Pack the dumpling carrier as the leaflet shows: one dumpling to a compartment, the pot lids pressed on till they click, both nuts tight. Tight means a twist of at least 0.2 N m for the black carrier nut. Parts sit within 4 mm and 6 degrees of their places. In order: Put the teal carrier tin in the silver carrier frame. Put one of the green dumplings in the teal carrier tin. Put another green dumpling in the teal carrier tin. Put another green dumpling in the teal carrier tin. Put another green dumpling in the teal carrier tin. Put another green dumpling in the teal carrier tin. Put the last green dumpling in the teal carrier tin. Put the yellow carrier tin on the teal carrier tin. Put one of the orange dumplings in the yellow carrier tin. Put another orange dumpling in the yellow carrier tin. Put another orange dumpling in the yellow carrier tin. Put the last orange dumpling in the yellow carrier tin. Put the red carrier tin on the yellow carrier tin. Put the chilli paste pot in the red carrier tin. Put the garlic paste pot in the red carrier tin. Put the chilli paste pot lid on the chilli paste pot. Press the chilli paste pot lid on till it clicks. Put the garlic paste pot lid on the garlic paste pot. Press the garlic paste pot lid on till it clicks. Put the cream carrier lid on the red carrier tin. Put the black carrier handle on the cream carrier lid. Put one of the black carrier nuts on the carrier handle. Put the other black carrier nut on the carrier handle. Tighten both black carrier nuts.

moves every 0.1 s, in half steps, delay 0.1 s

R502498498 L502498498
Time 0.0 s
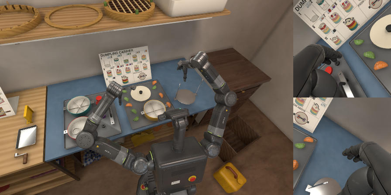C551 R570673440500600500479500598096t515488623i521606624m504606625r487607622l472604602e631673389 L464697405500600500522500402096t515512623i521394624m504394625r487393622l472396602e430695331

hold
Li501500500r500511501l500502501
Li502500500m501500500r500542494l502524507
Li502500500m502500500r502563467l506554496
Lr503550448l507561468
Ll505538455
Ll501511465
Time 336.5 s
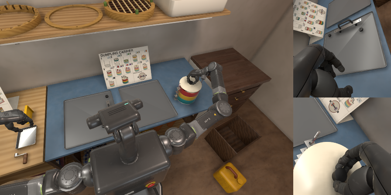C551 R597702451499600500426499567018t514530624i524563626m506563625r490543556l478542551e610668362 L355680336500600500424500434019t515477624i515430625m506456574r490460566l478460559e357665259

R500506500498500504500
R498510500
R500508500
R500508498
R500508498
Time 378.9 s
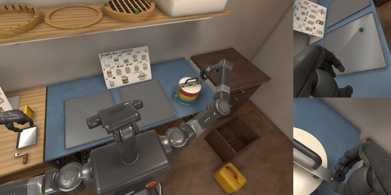C551 R620695458500600500470500595019t516528624i524562626m506562625r490543556l478542551e608666365 L355680336500600500424500434019t515477624i515430625m506456574r490460566l478460559e357664259

R500512500
R498494500
hold
R498488500
hold
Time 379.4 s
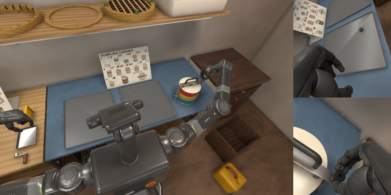C551 R621695458500600500470500595019t516528624i524562626m506562625r490543556l478542551e608666365 L355680336500600500424500434019t515477624i515430625m506456574r490460566l478460559e357664259

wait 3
R500498502
R500500502
hold
R498500500
R498500498
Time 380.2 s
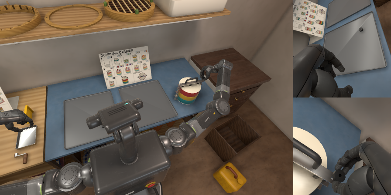C551 R621696458500600500470500595019t516528624i524562626m506562625r490543556l478542551e607666366 L355680336500600500424500434019t515477624i515430625m506456574r490460566l478460559e357664259

hold
R500500498
R502500500
R502500502
R500500502
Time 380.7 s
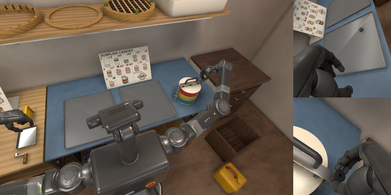C551 R621696458500600500470500595019t516528624i524562626m506562625r490543556l478542551e608666365 L355680336500600500424500434019t515477624i515430625m506456574r490460566l478460559e357664259

R498500502
R496500502
R496500500
R496500498
R498500498t501512497m500498500
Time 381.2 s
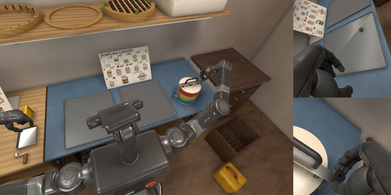C551 R621696458500600500470500595019t516528624i524562626m506562625r490543556l478542551e607666365 L355680336500600500424500434019t515477624i515430625m506456574r490460566l478460559e357664259

R500500498
R502500498
R502500500
R502498502
R500498504
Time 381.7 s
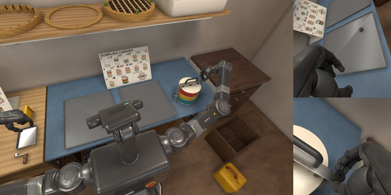C551 R621697458500600500470500595019t515528624i524562626m506562626r490543556l478542551e608667365 L355680336500600500424500434019t515477624i515430625m506456574r490460566l478460559e357664259

R498498502
R496500502
hold
hold
R498498502
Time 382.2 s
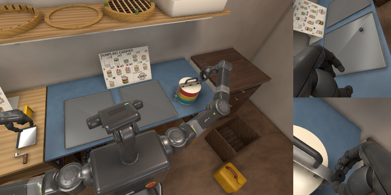C551 R621697459500600500470500595019t515528624i524561626m506562626r490543556l478542551e607667365 L355680336500600500424500434019t515477624i515430625m506456574r490460566l478460559e357664259

hold
hold
R498502500
R498504500t503512498
R500506500
R500506500
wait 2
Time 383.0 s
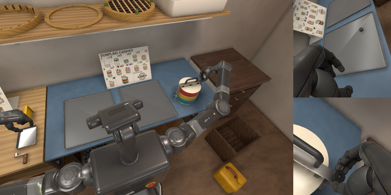C551 R621698458500600500470500595019t516527625i524562626m506562626r490543556l478542551e608667365 L355680336500600500424500434019t515477624i515430625m506456574r490460566l478460559e357664259

hold
Rt501506499i499496499m500499500
Rt500499500i500499500m500499500
Ri500501500m500501500
Rt500499500i500502500m500502500
Rt500499500i500503500m500503500
Rt500498500i500503500m500504500
Rt500493499i500508499m500508499r500498503l501498502
Rt500495499r500499503l500499503
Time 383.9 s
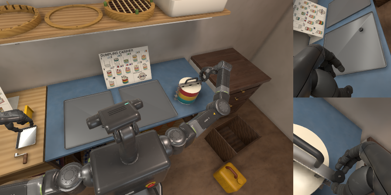C551 R621698459500600500470500595025t515524625i524565626m506565626r490543556l478542551e608667365 L355680336500600500425500434019t515477624i515430625m506456574r490460566l478460559e357664259

Rt500499500i499505500r500498506l501498506
Rt500502500r500500504l500499504
Rr500499502
Rr500500502l500500502
hold
Rr500500502
